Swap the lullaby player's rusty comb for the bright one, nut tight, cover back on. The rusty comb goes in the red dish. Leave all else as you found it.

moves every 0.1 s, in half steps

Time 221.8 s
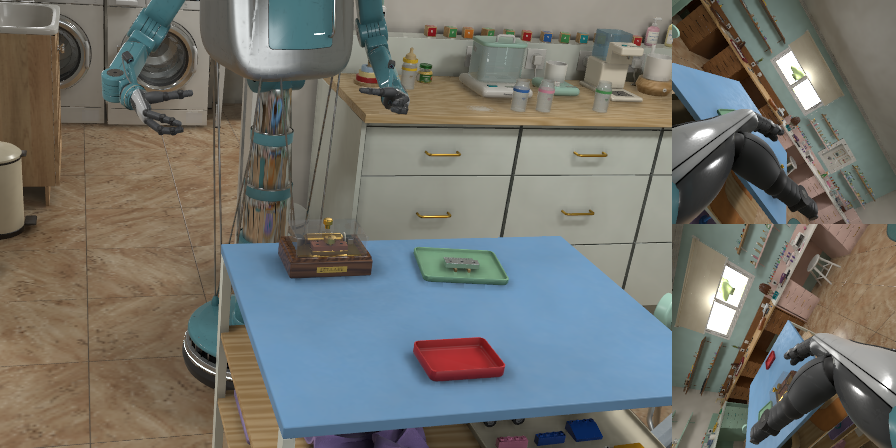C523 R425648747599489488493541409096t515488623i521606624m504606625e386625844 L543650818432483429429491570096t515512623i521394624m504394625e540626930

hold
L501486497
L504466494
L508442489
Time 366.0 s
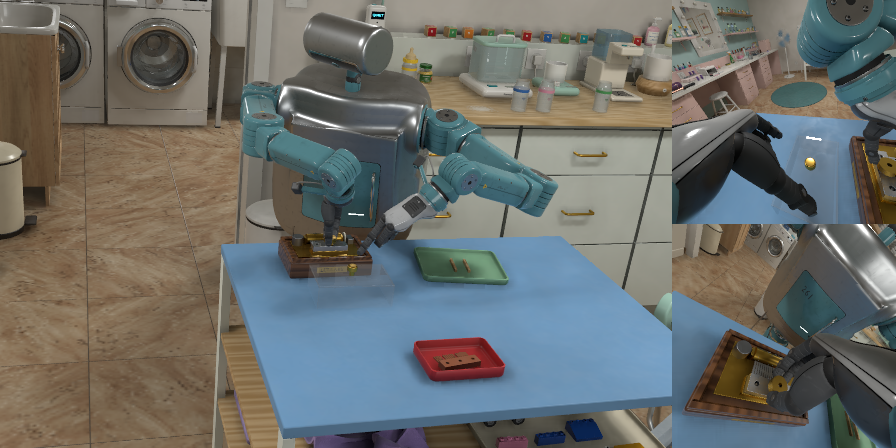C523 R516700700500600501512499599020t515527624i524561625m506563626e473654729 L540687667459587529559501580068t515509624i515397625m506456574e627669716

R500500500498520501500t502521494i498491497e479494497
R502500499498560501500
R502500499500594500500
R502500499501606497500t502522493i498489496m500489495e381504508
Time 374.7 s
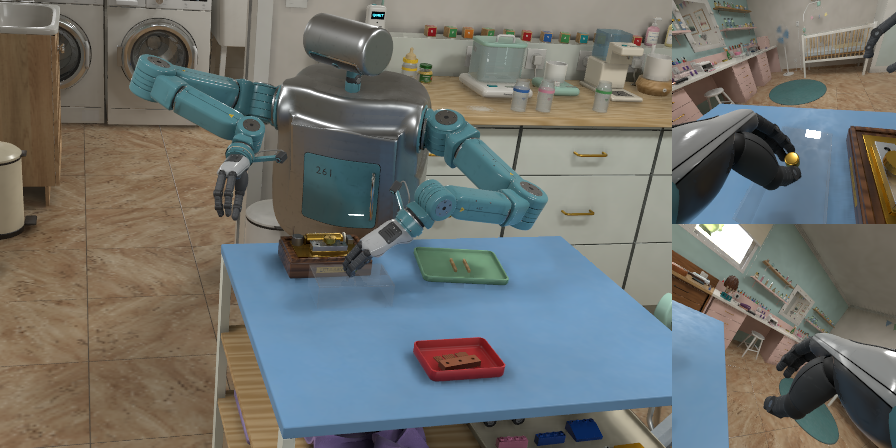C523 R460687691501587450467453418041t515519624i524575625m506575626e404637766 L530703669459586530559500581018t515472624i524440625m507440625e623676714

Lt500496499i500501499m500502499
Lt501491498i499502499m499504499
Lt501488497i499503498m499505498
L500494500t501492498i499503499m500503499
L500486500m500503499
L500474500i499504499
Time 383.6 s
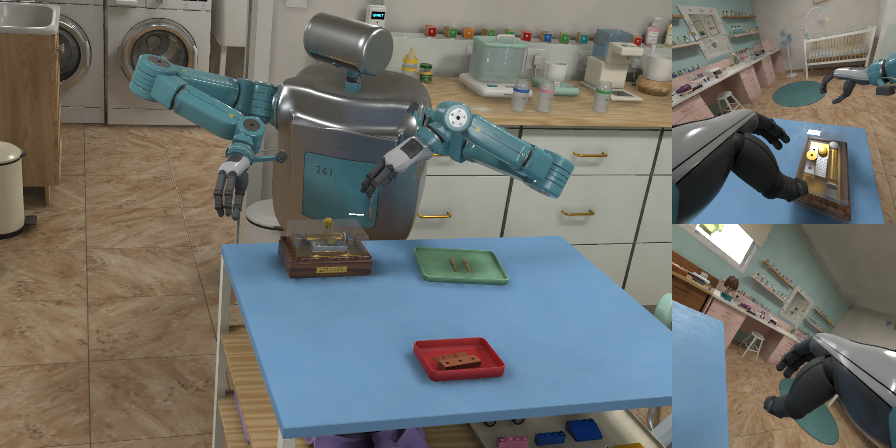C523 R460687691501587450467453418041t515519624i524575625m506575626e404637766 L541668703460588527555500583060t515490624i524416626m506416625e638659724

L555484506
L538488505
L528492502
L516496501
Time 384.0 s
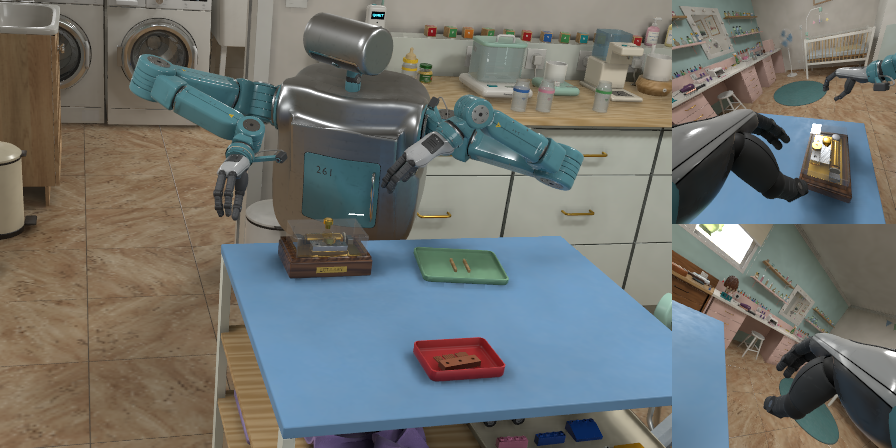C523 R460687691501587450467453418041t515519624i524575625m506575626e404637766 L551665704460588527555500583060t515491624i524416626m506416625e645657732

hold
hold
hold
hold
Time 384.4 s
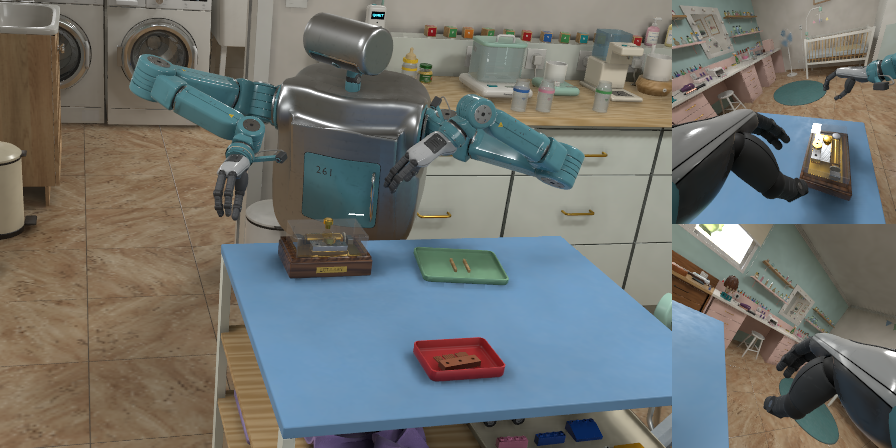C523 R460687691501587450467453418041t515519624i524575625m506575626e404637766 L551665704461588527555499583060t515491624i524416626m506416625e645657732

hold
hold
hold
hold
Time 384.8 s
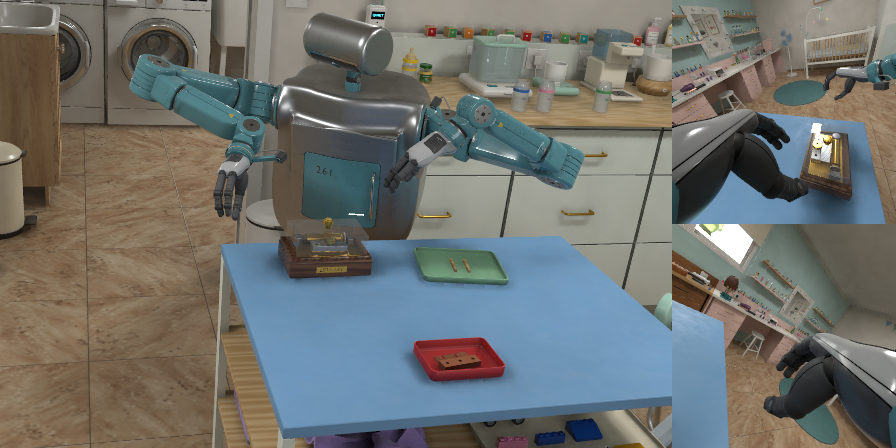C523 R460687691501587450467453418041t515519624i524575625m506575626e404637766 L551665704461588527555499583060t515491624i524416626m506416625e645657732

done
